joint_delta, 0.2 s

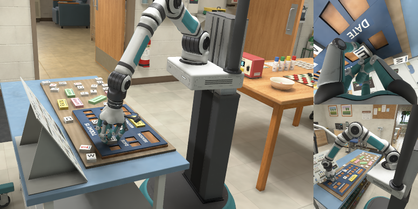R joints -36 49 92 -13 37 37, 560 321 50, 12 -8 -99, 98 15 10, 35, tips 0 -37 146, -20 7 93, 12 16 148, -11 17 148, 13 4 122. Torso joints 698. Base. Camera 806 1489 684, -33 -87 -37, -94 33 7

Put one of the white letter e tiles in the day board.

R506500501530496471486t500509497i500500500m497492496r502493497l501501499 B500500500
